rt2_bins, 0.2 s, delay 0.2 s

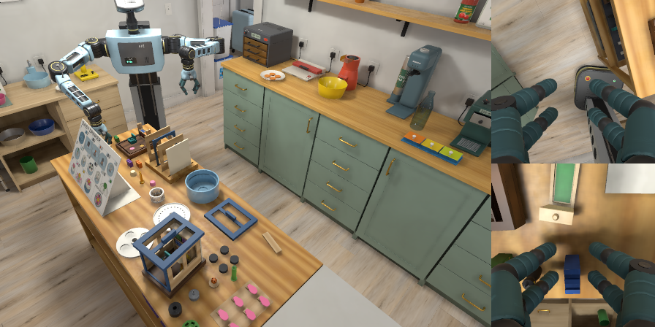R 506 -242 32, 0 -1 -100, 51 -86 0, 34, tips 19 -25 131, 19 25 131, -19 25 131, -19 -25 131. L 416 283 279, 0 0 -100, 9 -100 0, 33, tips 19 25 131, 19 -25 131, -19 -26 131, -19 26 131. Base. Camera 2093 180 1100, -75 20 -63, 23 97 4

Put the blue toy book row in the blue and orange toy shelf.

0 128 128 128 128 128 128 178 128 128 128 128 128 128 128 121 128 128 135 128 128 128 128 128 128 128 178 128 128 128 128 128 128 128 128 128 128 128 128 128 128 128
